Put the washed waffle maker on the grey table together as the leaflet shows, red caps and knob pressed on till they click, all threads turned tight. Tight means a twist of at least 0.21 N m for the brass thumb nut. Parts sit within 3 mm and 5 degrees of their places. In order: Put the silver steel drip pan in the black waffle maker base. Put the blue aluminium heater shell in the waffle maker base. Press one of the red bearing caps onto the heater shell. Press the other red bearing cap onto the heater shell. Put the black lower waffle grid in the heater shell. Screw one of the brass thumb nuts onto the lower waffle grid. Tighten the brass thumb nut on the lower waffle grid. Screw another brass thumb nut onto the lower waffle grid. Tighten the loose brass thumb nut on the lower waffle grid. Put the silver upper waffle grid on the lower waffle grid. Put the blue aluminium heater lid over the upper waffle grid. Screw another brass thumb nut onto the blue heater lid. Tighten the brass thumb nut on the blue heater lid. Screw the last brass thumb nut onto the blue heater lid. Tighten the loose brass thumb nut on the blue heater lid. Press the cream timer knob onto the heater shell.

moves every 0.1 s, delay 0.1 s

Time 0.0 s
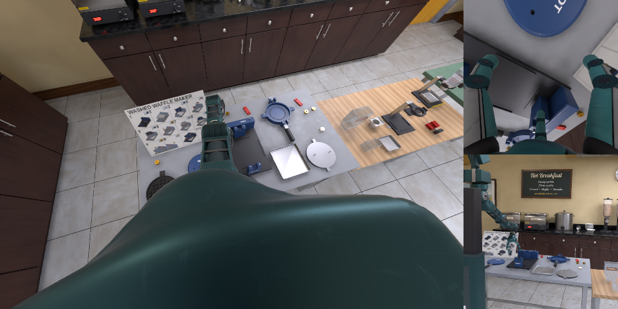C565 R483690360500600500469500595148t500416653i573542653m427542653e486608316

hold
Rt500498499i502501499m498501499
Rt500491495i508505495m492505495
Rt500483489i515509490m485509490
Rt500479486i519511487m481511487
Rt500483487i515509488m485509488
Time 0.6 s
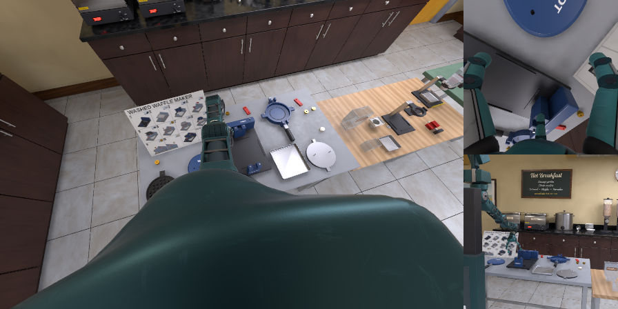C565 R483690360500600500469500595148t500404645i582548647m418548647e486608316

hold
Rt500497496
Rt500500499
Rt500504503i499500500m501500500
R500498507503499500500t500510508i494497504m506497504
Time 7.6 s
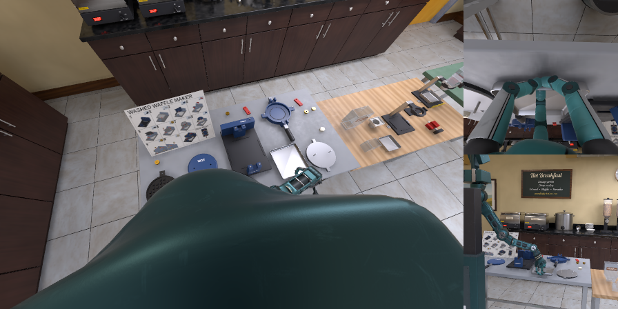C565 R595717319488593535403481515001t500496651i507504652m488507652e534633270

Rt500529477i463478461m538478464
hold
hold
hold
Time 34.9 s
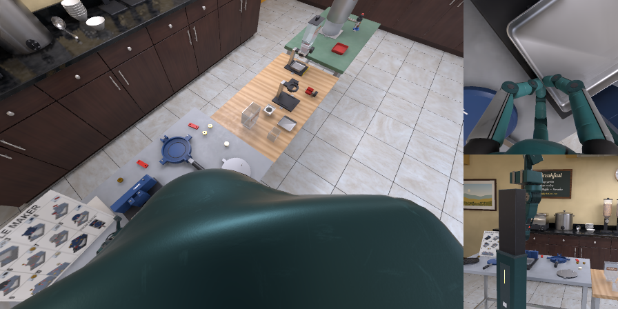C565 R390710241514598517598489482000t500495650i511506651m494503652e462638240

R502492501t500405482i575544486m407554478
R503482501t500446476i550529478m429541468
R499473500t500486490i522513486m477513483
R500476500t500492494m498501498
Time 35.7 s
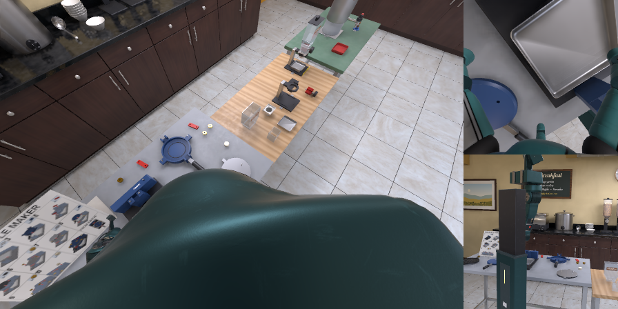C565 R390699241514597517598489482148t500392636i594554638m405555637e464639240

hold
hold
hold
R499490503500505500500
R498480509500512500500
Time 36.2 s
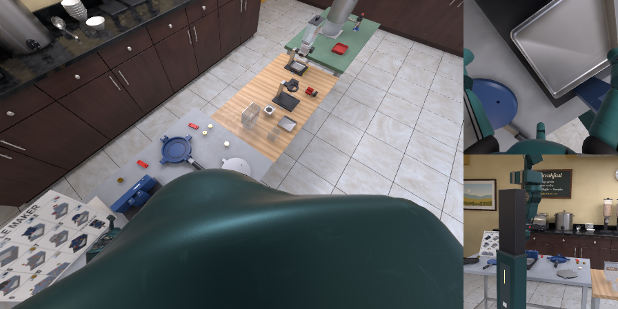C565 R391700241515597517598488482148t500392636i594554638m406554638e464639240

R496476519499524501500
R496477527499535501500
R497480531499541501500
R497483533499543501500
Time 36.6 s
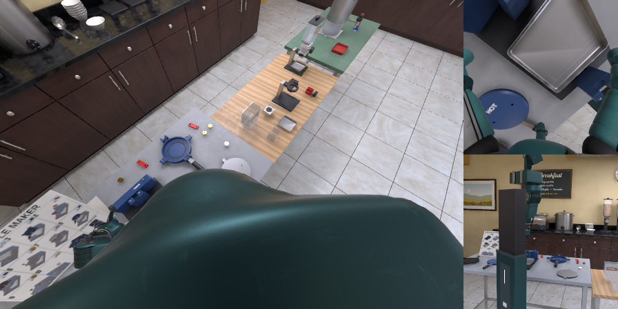C565 R389691248518598511587489452148t500392636i594554638m406554638e460637242

R497487533500543501500
R497488532500543502500
R495490533500542503500
R492491535501542505500
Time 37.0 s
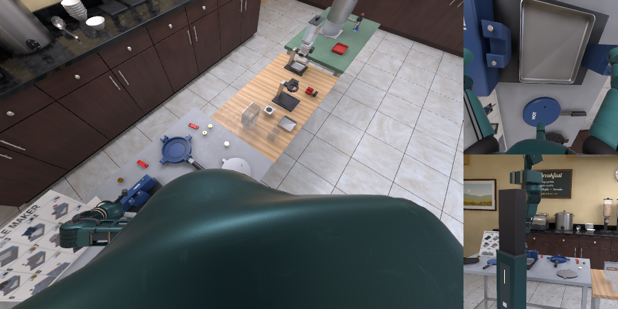C565 R388685261518598497541490410148t500392636i594554638m406554638e451632247

R490492536501542506500
R488493538501542508500
R487494539500542509500
R487494539500542510500
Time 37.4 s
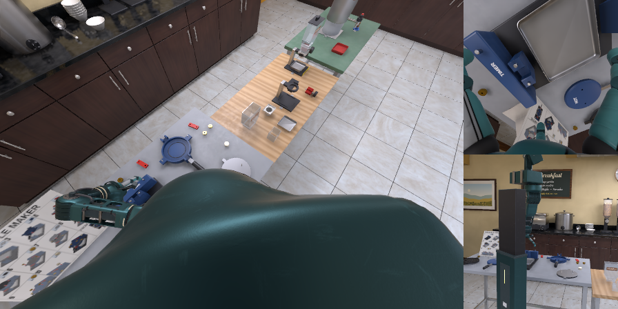C565 R383681276504599490481491402148t500392636i594554638m406554638e443626255

R489495538499542510500
R491496537499542510500
R493496535498541509500
R495496533497542508500
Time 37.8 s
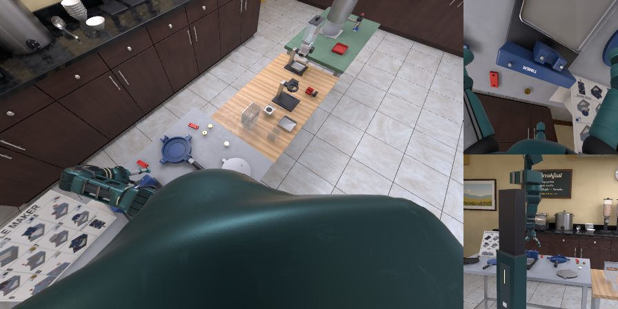C565 R378679292484598492429483431148t500392636i594554638m406554638e438619265

R498497530496542507500
R500497529495542507500
R502496528495542506500
R504496527494542505500
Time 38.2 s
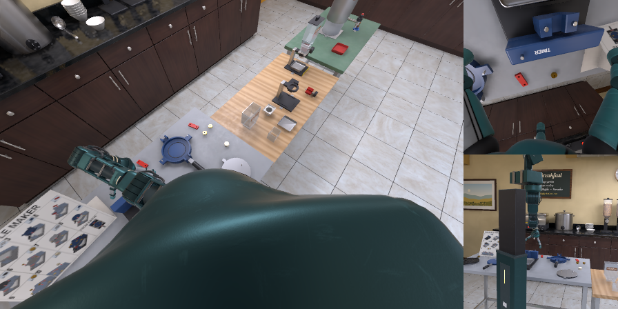C565 R376678306470596501405471486148t500392636i594554638m406554638e436613275

R505496526494542505500
R507497525494543504500
R508496524493543503500
R510496523492542502500
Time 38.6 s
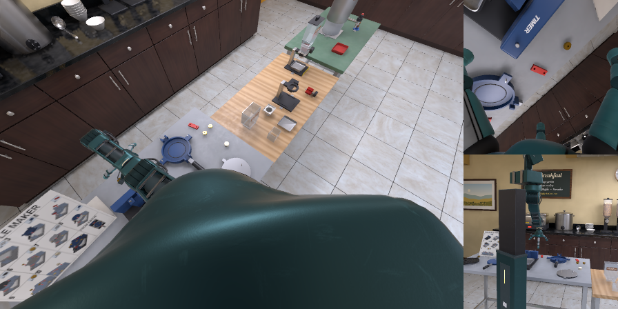C565 R377676317468594512418466546148t500392636i594554638m406554638e437610283

R512496523492542501500
R514496522492542501500
R517496520491542500500
R519496518490542499500
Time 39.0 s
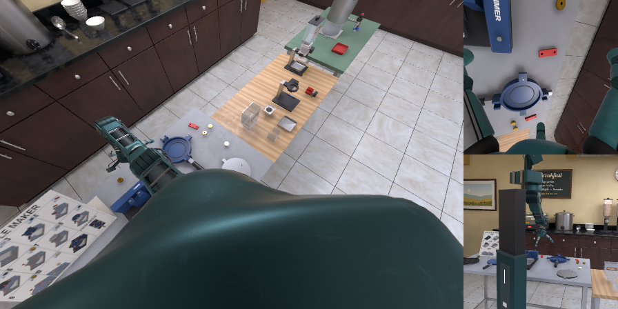C565 R382675327476595519462473588148t500392636i594554638m406554638e441607291

R521495516489542498500
R523496515489542497500
R524496515490541496500
R524496515491541496500
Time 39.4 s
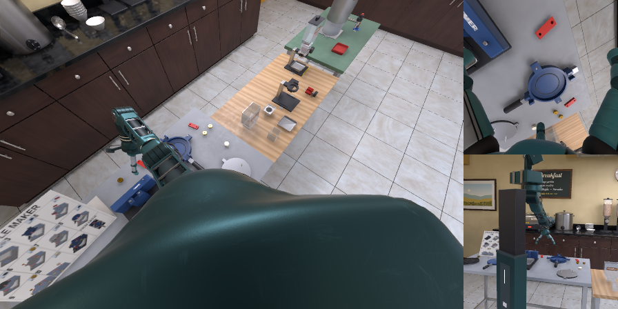C565 R391673334490598514521488597148t500392636i594554638m406554638e447609296

R524497515492542496500
R522498516493542497500
R520498518495543498500
R517498519496543498500
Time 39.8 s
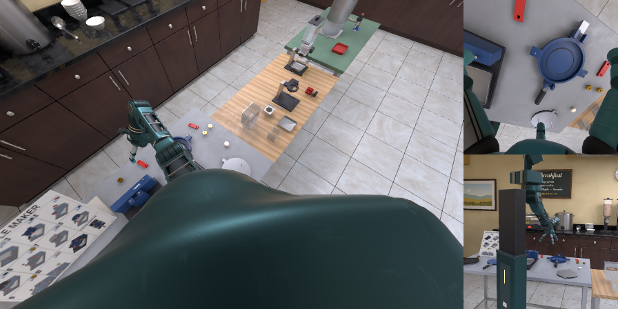C565 R401672341502600504573496568148t500392636i594554638m406554638e454613298

R515499520497543499500
R514499521498542500500
R514499520499541500500
R513498519499539501500
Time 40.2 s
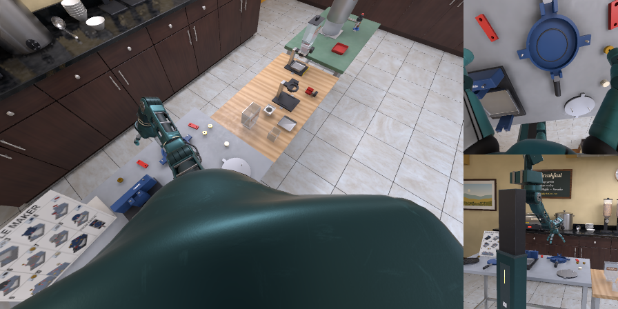C565 R408671349504600497599497511148t500392636i594554638m406554638e460617298

R511499515499530501500
R508499510500520500500
R504500505500511500500
hold
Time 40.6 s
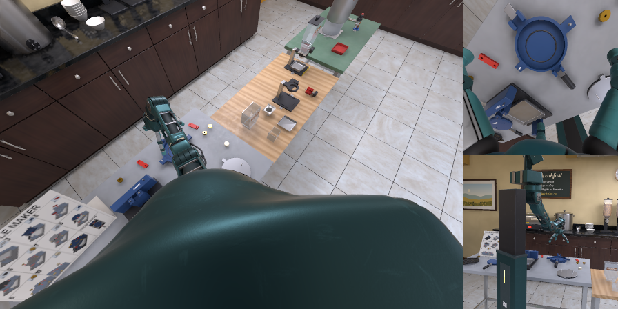C565 R412670356501600494594497466148t500392636i594554638m406554638e463620298

hold
hold
R500502499
R500507500e500507500
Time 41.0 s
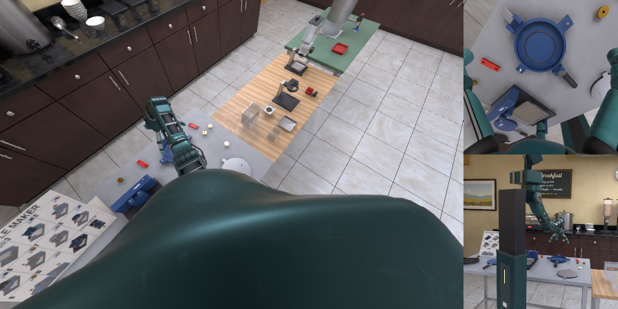C565 R413670356500600494593497463148t500392636i594554638m406554638e464620298

R500514500e500514500
R500520500e500520500
R500525500e500522499
R500527500e500522499
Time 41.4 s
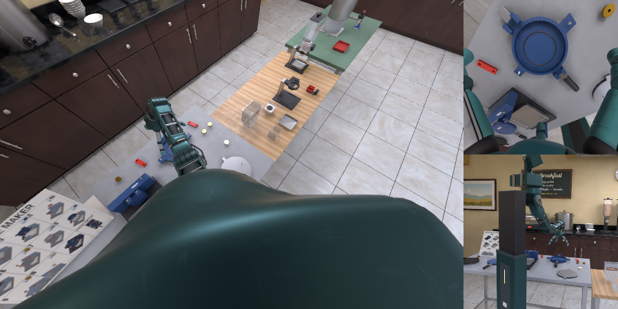C565 R413671356500600494593497463148t500392636i594554638m406554638e464619297

R500523500e500521500
R500520500e500521500
R500519500e500521500
R500520500e500521500
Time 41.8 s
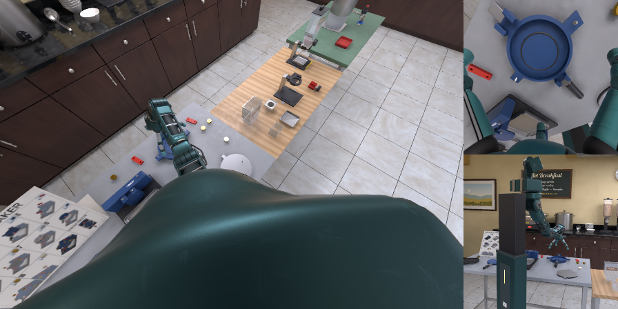C565 R413672356500600494593497463148t500392636i594554638m406554638e464619297

R500521500e500521500
R500521500e500521500
R500521500e500521500
R500521500e500521500
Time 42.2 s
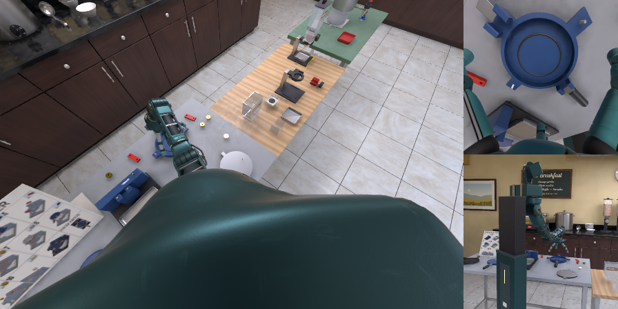C565 R413672356500600494593497463148t500392636i594554638m406554638e464619297

R500518500e500521500
R500511500e499518500
R500504500
hold
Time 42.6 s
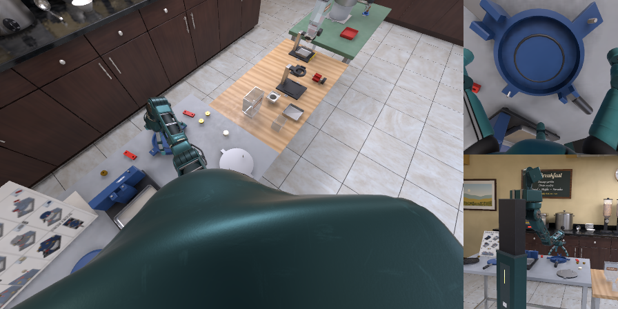C565 R413670356500600494593497463148t500392636i594554638m406554638e464620297

hold
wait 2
R500501500
hold
hold
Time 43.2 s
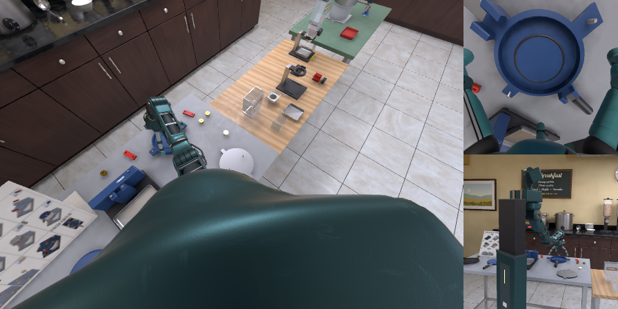C565 R413670356500600494593497463148t500392636i594554638m406554638e464620297

hold
R499508502500499500500
R498516503
R498522504501499500500
R498524504501498500500
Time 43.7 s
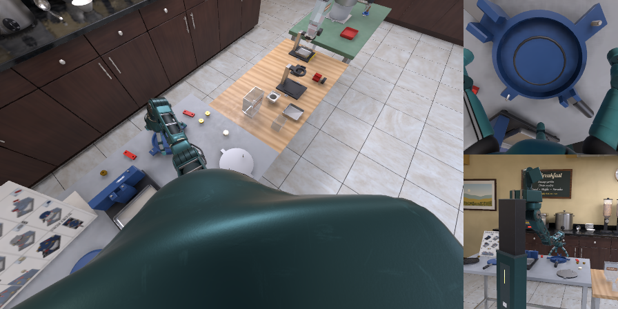C565 R412674357501600494593497464148t500392636i594554638m406554638e463619298

R499521502
R500516501
R500513500
R500510500
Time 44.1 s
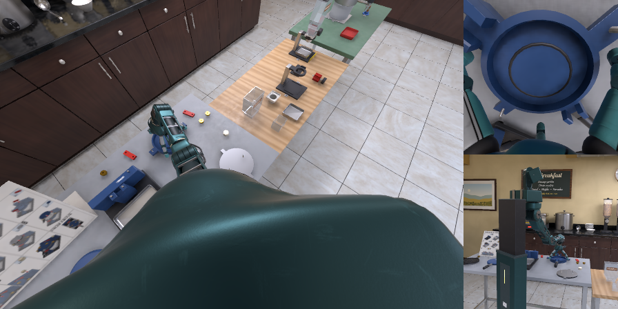C565 R412682358501600494594497466148t500392636i594554638m406554638e463618299

R500506500
hold
hold
hold
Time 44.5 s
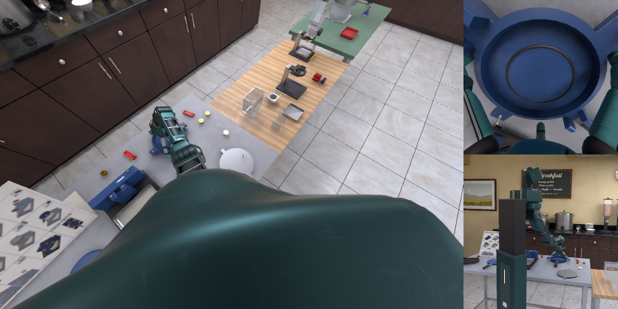C565 R412685358501600495594497466148t500392636i594554638m406554638e463618299

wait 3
Rt500505505i495497503m505497503
hold
Rt500505504i495497503m505497503
Rt500506504i495497503m505497503
Rt500506504i501500500m504498503
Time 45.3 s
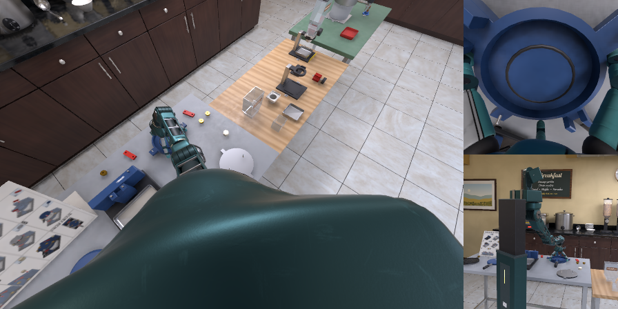C565 R412685358501600495594497466148t500396640i590552640m410552640e463618299

Rt500500499m504498504
Rt500499499m504498504
Rm505497504
Rm506496505
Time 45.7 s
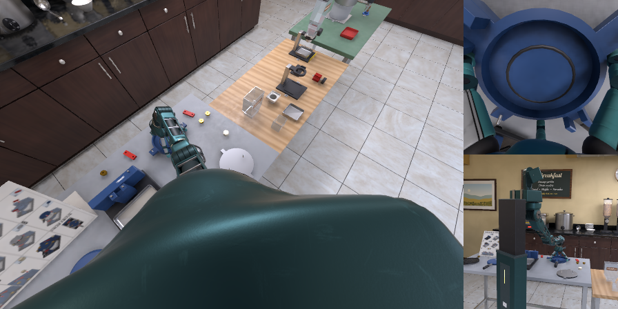C565 R412685358501600495594497466148t500398640i591553639m415549644e463618299

Rm506497504
Rm505497504
Ri500500499m506497503
Rt500501501m502499501
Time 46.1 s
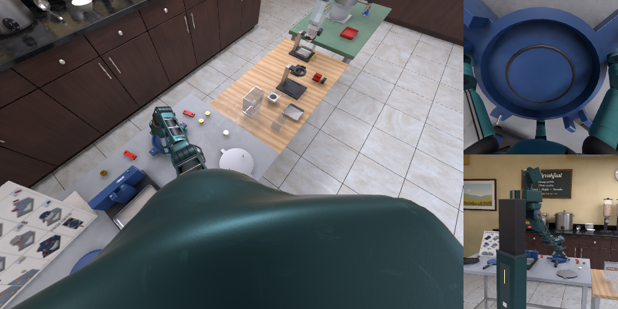C565 R412685358501600495594497466148t500397640i591553639m421546649e463618299

Rt500513506i485491509m519489506
Rt500527511i468482514m538478508
Rt500537512i453473515m554469504
Rt500536511
hold
Rt500535511
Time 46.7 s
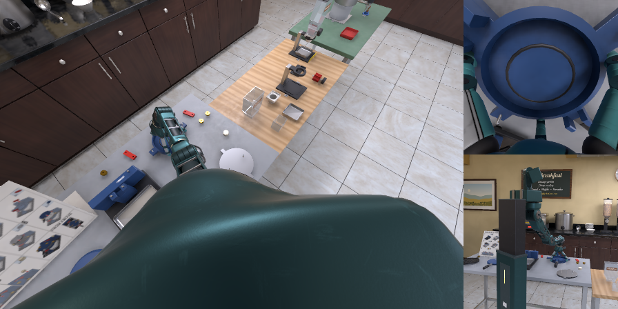C565 R412685358501600495594498466148t500401642i587550641m427542650e463618299

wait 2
R500494501
R500486501
R499474501i456473513
R499463501i457473513m550470504
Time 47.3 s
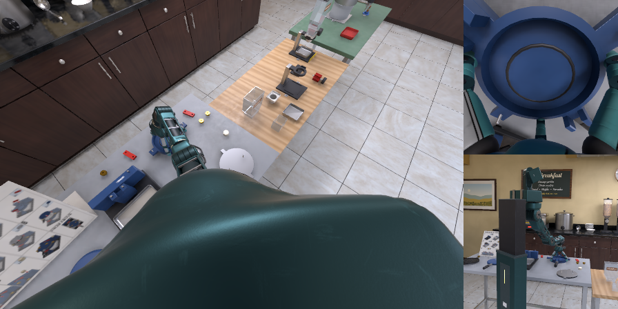C565 R412684357501600494594497466148t500400642i587550642m427542650e463619298

R500456499i457473513m550470503
R500457499i457473513m550470503
R500466500i457473513m550470503
R500476500i457472513m549470503
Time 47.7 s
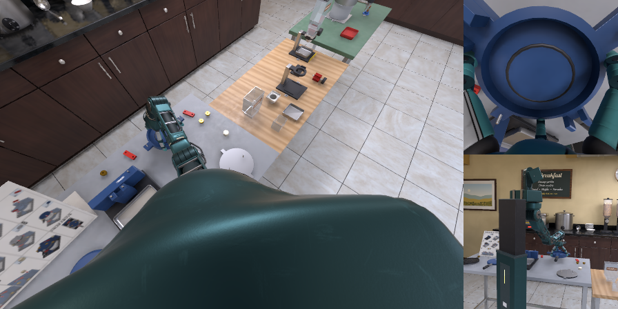C565 R412669357500600495594498466148t500400642i587550641m427542650e463619299

R500486500i457472513m549470503
Ri457472513m549469503
Ri458472513m549469503
Ri458472513m549469503
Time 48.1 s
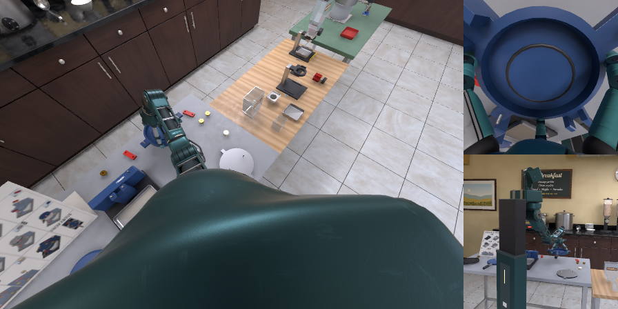C565 R412664357500600495594498466148t500400642i587550641m427542650e463618299

Ri458472513m549469503
R500496499500500499500i458472513m549469503
Ri458471513m549469503 B497500496
Rt501536511i458471513m549469503 B489500484
Ri459471513m549469503 B478501465
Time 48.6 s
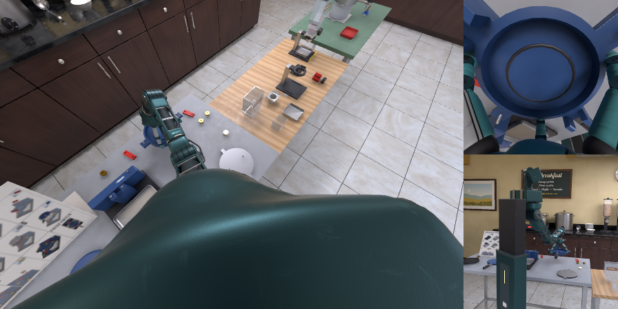C565 R412664357501600494594497466148t500400642i587550641m427542650e463617299

R504494498t501536511i459471513m549468503 B467502447
Rt501536511i459471513m549468503 B459503435
Rt501536511i459471513m549468503 B455503430
R502495498t501536511i459471513m549468503 B455503430
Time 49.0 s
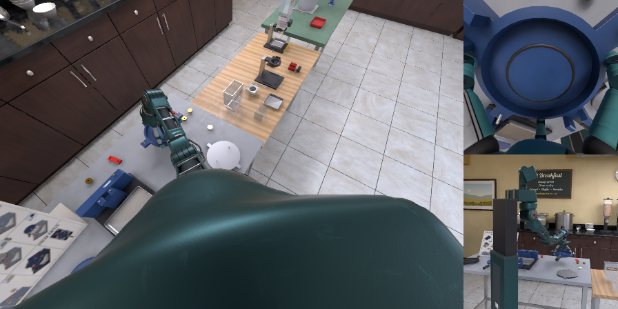C565 R412664357501600494594497466148t500400642i587550641m427542650e460617300

Rt501536511i459470513m549468503 B459503435
Rt501536511i459470513m549468503 B465502445
R498497501t501536511i460470513m549468503 B475502461
Rt501536511i460470513m548468503 B486501479
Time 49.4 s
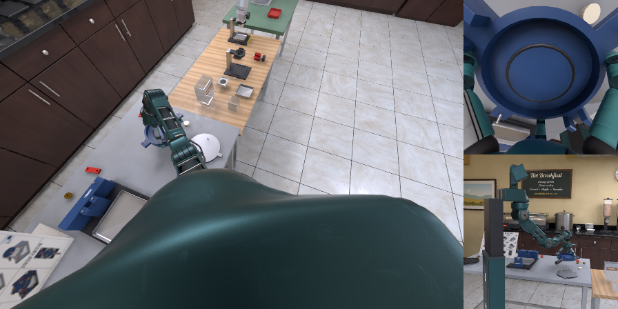C565 R412664358501600495594497466148t500400642i587550641m427542650e461618301

R498497501t501536511i460470513m548468504 B493501500
R497498500t501536511i460470513m548468504 B489501520
Rt501536511i460470513m548468504 B479500538
R499494495t501536511i460470513m548468504 B468499553
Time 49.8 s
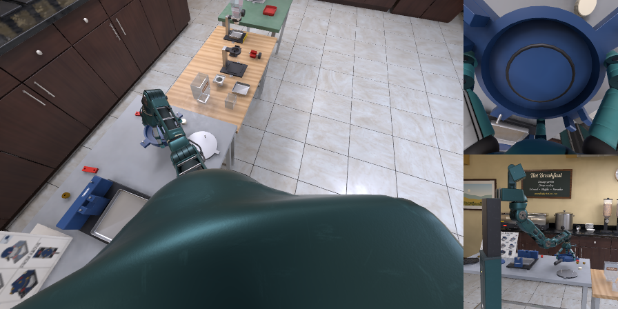C565 R412665356501600494594497466148t500400642i587550641m427542650e464617299

R500491492t501536511i460470513m548468504 B461499564
Rt501536511i460470513m548468504 B457498568
R501495498t501537511i460470513m548468504 B458498569
Rt501537511i460470513m548468504 B461498563
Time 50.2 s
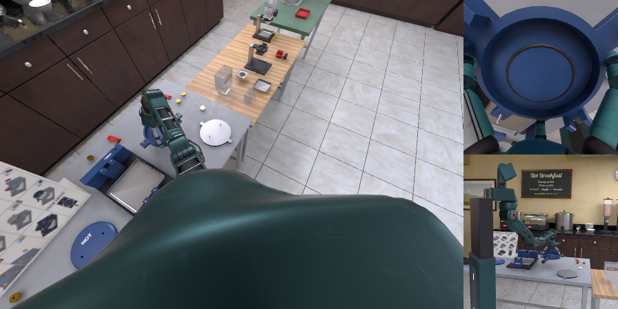C565 R411664358501600495594497466148t500400642i587550641m427542650e464618303

Rt501537511i460470513m548468504 B468499551
R502497502t501537511i461470513m547468504 B477500537
R503496501t501537511i461470513m547468504 B489500519
Rt501537511i461469513m547468504
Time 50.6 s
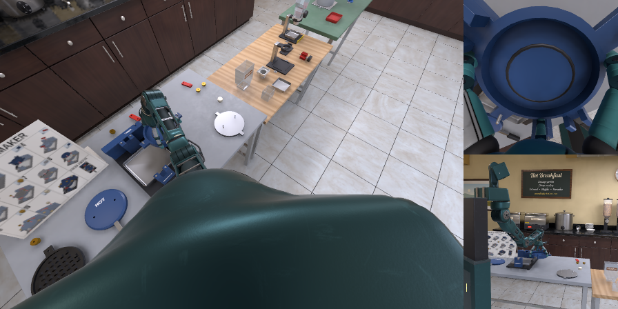C565 R411664358501600495594497466148t500400642i587550641m427542650e463618301

R502498504t501537511i461469513m547468504
Rt501537511i461469513m547468504
Rt501537511i461469513m547468504
Rt501537511i461469513m547468504
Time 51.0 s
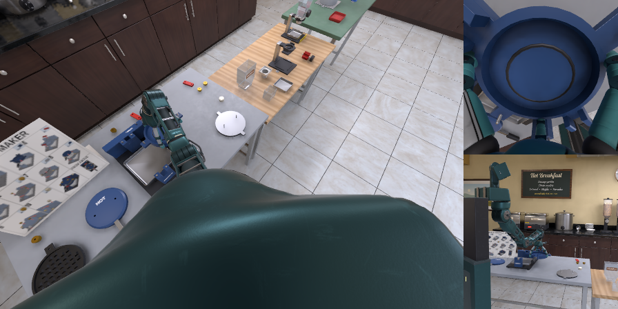C565 R412664357501600494594497466148t500400642i587550641m427542650e463618298

Rt501537511i461469513m547468504
Rt501537511i461469513m547468504
Rt501537511i461469513m546468504
Rt501537511i462469513m546468504
